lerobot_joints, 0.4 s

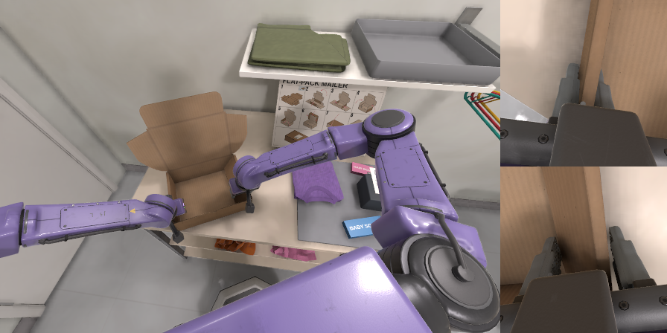R joints 90 41 63 113 -99 -69 102, 464 -115 818, 27 7 -96, 1 -100 -7, 55. L joints 99 34 48 115 -115 -63 118, 482 129 809, 45 0 -89, -1 -100 0, 13. Torso joints 762. Base. Head -20 54. Camera 116 -25 1469, 56 -20 -81, -34 -94 0
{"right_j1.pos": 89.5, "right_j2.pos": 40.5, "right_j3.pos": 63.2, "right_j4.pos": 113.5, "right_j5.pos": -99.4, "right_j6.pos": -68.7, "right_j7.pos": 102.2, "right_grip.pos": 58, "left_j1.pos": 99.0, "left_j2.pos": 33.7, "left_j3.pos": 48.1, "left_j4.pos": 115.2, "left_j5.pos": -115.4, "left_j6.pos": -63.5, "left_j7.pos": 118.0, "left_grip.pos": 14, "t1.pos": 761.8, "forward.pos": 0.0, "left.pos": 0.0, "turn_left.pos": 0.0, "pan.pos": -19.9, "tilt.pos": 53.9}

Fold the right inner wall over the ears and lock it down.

{"right_j1.pos": 90.1, "right_j2.pos": 30.2, "right_j3.pos": 58.9, "right_j4.pos": 109.5, "right_j5.pos": -99.5, "right_j6.pos": -83.2, "right_j7.pos": 117.4, "right_grip.pos": 58, "left_j1.pos": 97.6, "left_j2.pos": 33.4, "left_j3.pos": 47.8, "left_j4.pos": 114.4, "left_j5.pos": -117.6, "left_j6.pos": -63.1, "left_j7.pos": 119.2, "left_grip.pos": 0, "t1.pos": 762.4, "forward.pos": 0.0, "left.pos": 0.0, "turn_left.pos": 0.0, "pan.pos": -20.1, "tilt.pos": 53.8}
